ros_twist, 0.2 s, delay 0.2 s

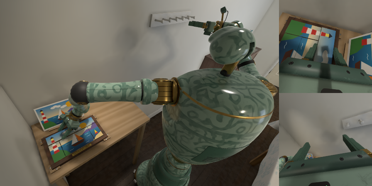R 441 -1 627, 54 84 -7, 82 -55 -16, 110. L 123 742 44, -38 58 -72, 83 56 1, 54. Camera -378 422 827, 73 -16 -66, -11 -99 11

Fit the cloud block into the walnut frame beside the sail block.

right_twist: {linear: {x: 0.000, y: 0.000, z: 0.000}, angular: {x: 0.00, y: 0.00, z: 0.00}}
right_gripper: {position: 0.110}
left_twist: {linear: {x: -0.004, y: 0.009, z: -0.002}, angular: {x: -0.20, y: -0.10, z: 0.00}}
left_gripper: {position: 0.044}
